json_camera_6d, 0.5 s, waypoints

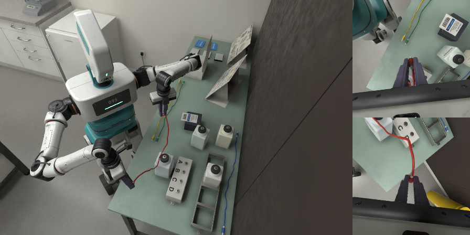R -204 297 938, 27 72 64, 45 50 -74, 14. L -76 -25 1185, -7 60 80, 92 -27 28, 14. Base. Camera 1217, 5 -65 -76
{"right": {"position": [-0.204, 0.297, 0.938], "rotation": [0.853, -0.487, 0.187, 0.448, 0.500, -0.741], "gripper": 0.014}, "left": {"position": [-0.076, -0.025, 1.185], "rotation": [-0.388, -0.752, 0.533, 0.919, -0.274, 0.282], "gripper": 0.014}, "base": [0.000, 0.000, 0.000]}

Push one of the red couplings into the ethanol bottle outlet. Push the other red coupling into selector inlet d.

{"right": {"position": [-0.127, 0.169, 0.885], "rotation": [0.823, -0.562, -0.080, 0.389, 0.661, -0.641], "gripper": 0.000}, "left": {"position": [0.074, 0.002, 1.067], "rotation": [-0.518, -0.478, 0.709, 0.852, -0.357, 0.382], "gripper": 0.000}, "base": [0.000, 0.000, 0.000]}
